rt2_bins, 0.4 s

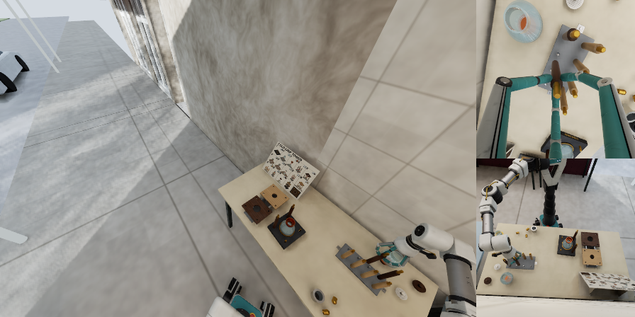R 627 -512 198, 1 0 -100, -86 51 0, 17, tips 0 -13 199, 14 8 199, -13 8 199. Base. Camera 59 28 1150, 61 36 -71, 50 -87 -1

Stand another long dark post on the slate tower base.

0 151 201 137 128 128 128 252 128 129 127 126 127 127 129 128 127 128 128 128
